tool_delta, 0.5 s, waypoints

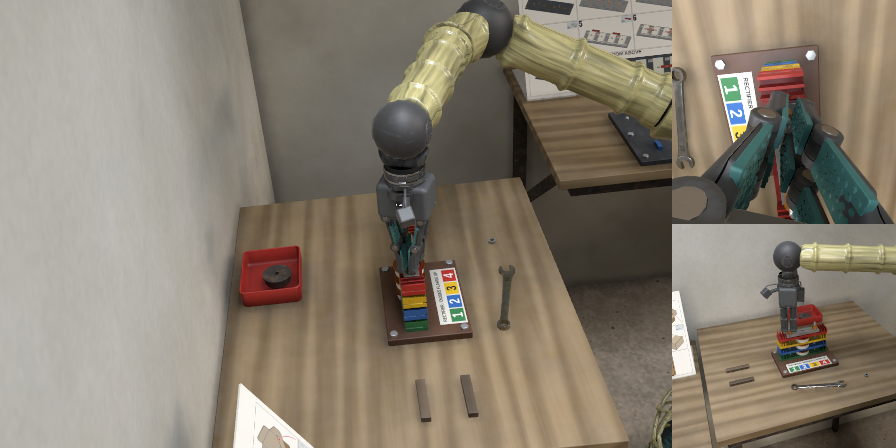R 33 811 1079, 0 100 -1, -94 0 35, 6. Camera 951, -6 56 83, 99 11 0

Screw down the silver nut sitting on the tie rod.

R500500500499500621494
